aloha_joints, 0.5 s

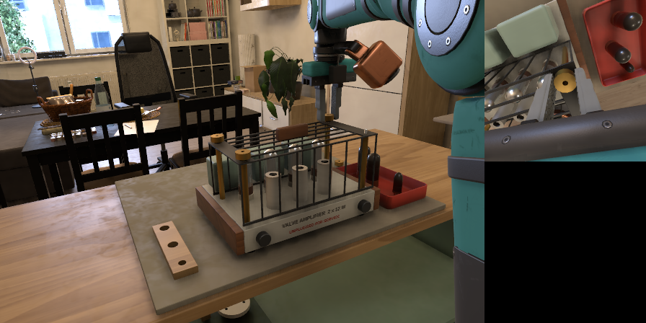R joints 47 11 81 0 87 162, 541 -524 213, 0 -1 -100, -49 -87 1, 25. Camera 146 176 399, 65 -67 -35, -73 -68 -6
[0.828, 0.189, 1.419, -0.003, 1.525, 2.825, 0.23]

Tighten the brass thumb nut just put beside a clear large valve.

[0.828, 0.189, 1.418, -0.003, 1.527, 2.823, 0.11]
